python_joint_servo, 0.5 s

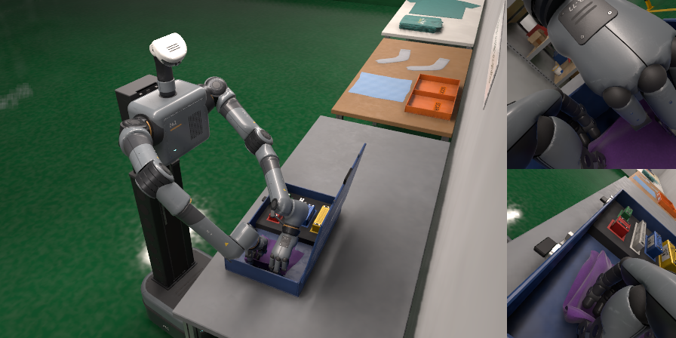R joints 86 49 -127 76 -15 41 71, 539 -134 35, 1 -10 -100, -18 98 -10, 17, tips 17 30 123, 25 64 124, 6 64 124, -13 41 64. L joints 60 7 -54 47 83 -50 -48, 638 -118 33, 2 -10 -99, -18 98 -10, 17, tips 17 -31 123, 25 -65 125, 6 -65 125, -13 -41 65. Torso joints 743. Base. Camera 1210 -1001 1237, -49 64 -59, 81 59 -2
right.servo_j([1.498, 0.861, -2.222, 1.332, -0.261, 0.716, 1.237])
right.gripper.move(0.017)
right.move_thumb(0.017, 0.030, 0.123)
right.move_index(0.025, 0.064, 0.124)
right.move_middle(0.006, 0.064, 0.124)
right.move_ring(-0.013, 0.041, 0.064)
left.servo_j([1.052, 0.119, -0.938, 0.813, 1.451, -0.875, -0.838])
left.gripper.move(0.017)
left.move_thumb(0.017, -0.031, 0.123)
left.move_index(0.025, -0.065, 0.125)
left.move_middle(0.006, -0.065, 0.125)
left.move_ring(-0.013, -0.041, 0.065)
torso.move(0.743)
base.move(0.000, 0.000, 0.000)

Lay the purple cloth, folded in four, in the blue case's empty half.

right.servo_j([1.538, 0.886, -2.228, 1.369, -0.273, 0.723, 1.263])
right.gripper.move(0.028)
right.move_thumb(0.017, 0.025, 0.123)
right.move_index(0.025, 0.069, 0.124)
right.move_middle(0.006, 0.069, 0.124)
right.move_ring(-0.013, 0.041, 0.066)
left.servo_j([1.050, 0.158, -0.939, 0.896, 1.430, -0.894, -0.777])
left.gripper.move(0.028)
left.move_thumb(0.017, -0.025, 0.123)
left.move_index(0.025, -0.069, 0.124)
left.move_middle(0.006, -0.069, 0.125)
left.move_ring(-0.013, -0.041, 0.067)
